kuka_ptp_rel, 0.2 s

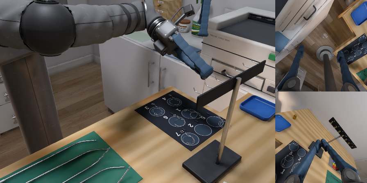R joints 88 -15 -100 84 75 -134 101, 591 163 182, 91 -19 -37, 18 -61 77, 0. L joints 89 78 -73 106 143 -133 104, 444 465 190, 0 0 -100, 44 -90 0, 124. Camera 786 -373 477, -51 67 -54, 80 60 -1

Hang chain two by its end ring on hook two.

R: PTP_REL {A1 2.15, A2 -0.15, A3 -1.61, A4 1.37, A5 -1.56, A6 -0.45, A7 -5.03}
R: GRIP(0.5)
